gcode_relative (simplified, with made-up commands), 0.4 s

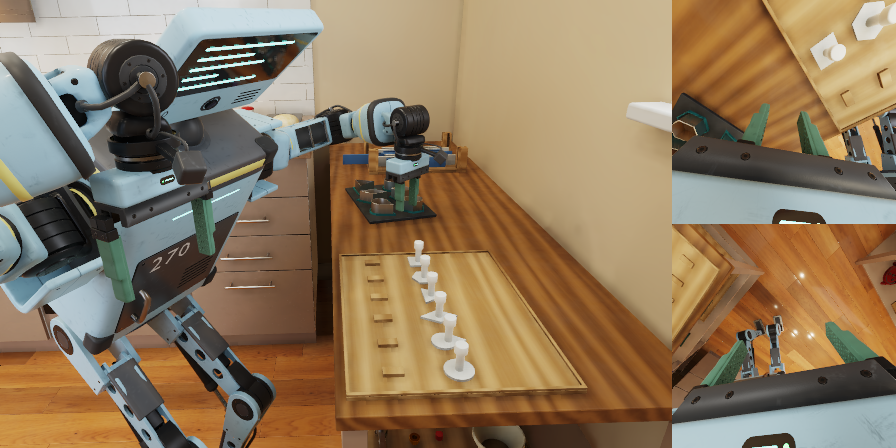R 378 -261 296, 0 0 -100, 0 -100 0, 110. L 388 463 123, 0 1 -100, -30 -95 -1, 40. Base. Camera 784 -570 549, -46 79 -40, 87 50 -2

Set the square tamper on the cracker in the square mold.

T2 G91 G1 X53.0 Y-61.6 Z-10.4 A-0.1 B-0.3 C-1.5 S37.1
